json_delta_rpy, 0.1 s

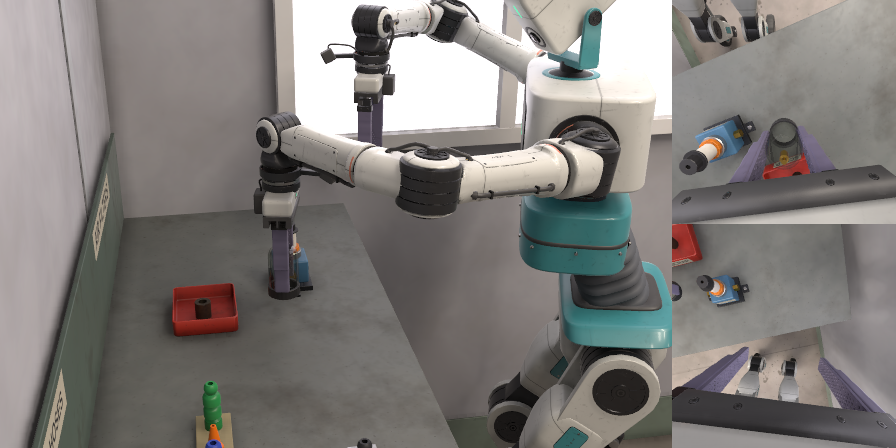R 439 -40 199, 0 0 -100, 0 -100 0, 128. L 534 293 78, 0 0 -100, -14 99 0, 51. Camera 176 1584 748, 19 -90 -39, -98 -20 -1

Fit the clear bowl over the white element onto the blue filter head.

{"left": {"position": {"x": 1.9, "y": -9.1, "z": 15.8}, "rotation": {"roll": -0.1, "pitch": -0.1, "yaw": 9.3}, "grip": 0.32}}
